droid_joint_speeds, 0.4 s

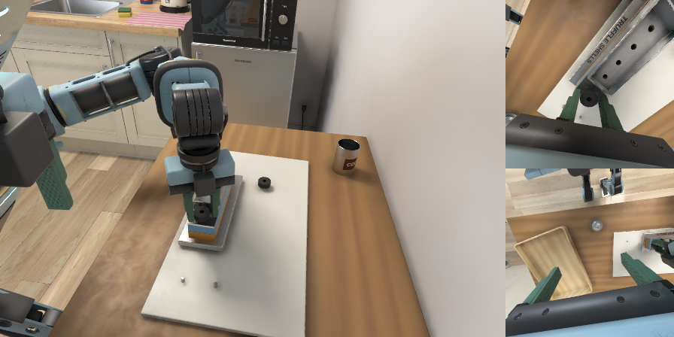R joints 169 35 -83 95 -48 115 -107, 398 -167 319, 0 0 -100, 0 100 0, 110. L joints 139 30 -86 103 104 -98 3, 494 111 91, 0 0 -100, 94 33 0, 35. Torso joints 260. Base. Camera 568 -329 529, 3 80 -60, 100 0 5

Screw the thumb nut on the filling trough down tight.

[0.00, 0.00, 0.00, 0.00, 0.00, 0.00, 0.00, 0.00, -0.10, -0.01, 0.14, 0.00, -0.06, -0.11, -2.01, 0.79, -0.002, 0.000, 0.000, 0.000]
